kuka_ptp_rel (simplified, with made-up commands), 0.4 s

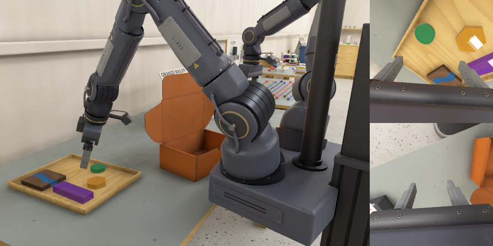R joints -33 4 -41 119 -21 57 4, 342 -289 211, 0 0 -100, 1 100 0, 60. L joints 8 34 -10 105 -34 16 63, 526 327 87, 38 5 -92, -72 64 -27, 110. Torso joints 514. Base. Camera -296 805 462, 64 -72 -29, -74 -67 2

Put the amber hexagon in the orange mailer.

L: PTP_REL {A1 5.33, A2 -2.11, A3 6.79, A4 -3.37, A5 3.18, A6 17.43, A7 -17.44}
